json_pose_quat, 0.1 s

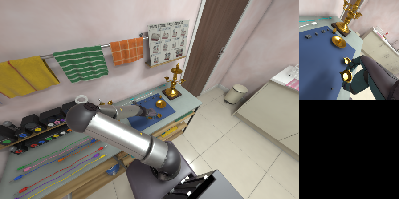R 411 -137 917, 0 -3 -100, 5 -100 3, 36, tips 15 20 124, 23 71 125, 6 71 125, -10 43 56, -22 42 51. Base. Camera 10 114 1655, 58 -35 -74, -52 -86 0
{"arm": {"position": [0.411, -0.137, 0.917], "rotation": [0.013, 1.000, 0.024, -0.001], "gripper": 0.036, "thumb": [0.015, 0.020, 0.124], "index": [0.023, 0.071, 0.125], "middle": [0.006, 0.071, 0.125], "ring": [-0.010, 0.043, 0.056], "little": [-0.022, 0.042, 0.051]}, "base": [0.000, 0.000, 0.000]}

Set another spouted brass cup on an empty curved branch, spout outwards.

{"arm": {"position": [0.405, -0.091, 0.943], "rotation": [0.013, 0.990, 0.142, 0.000], "gripper": 0.021, "thumb": [0.016, 0.031, 0.122], "index": [0.023, 0.066, 0.124], "middle": [0.006, 0.065, 0.123], "ring": [-0.010, 0.042, 0.056], "little": [-0.021, 0.042, 0.050]}}
